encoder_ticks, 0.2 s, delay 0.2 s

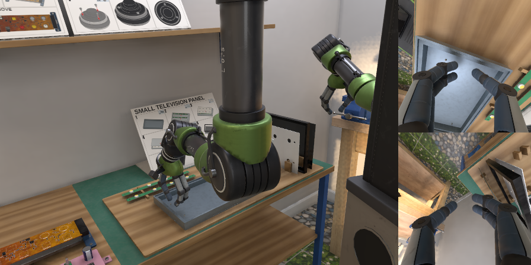R joints 1 14 102 -43 -104 -92, 575 -310 253, 24 -4 -97, 17 99 0, 27, tips 0 -23 146, 12 22 147, -12 22 147. L joints 10 -7 95 -21 -56 -145, 460 315 58, -4 -2 -100, 78 62 -4, 25, tips 0 22 145, 12 -20 146, -12 -20 146. Torso joints 766. Base. Camera -362 369 556, 93 -17 -33, -20 -98 -6
2062,2208,3212,1556,862,998,27,0,-23,146,12,22,147,-12,22,147,2157,1972,3131,1811,1406,403,25,0,22,145,12,-20,146,-12,-20,146,766,0,0,2048

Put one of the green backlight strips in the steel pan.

2063,2208,3211,1557,862,997,28,0,-23,146,12,22,147,-12,22,147,2174,2103,3018,1886,1421,276,25,0,22,145,12,-21,146,-12,-21,146,766,0,0,2048
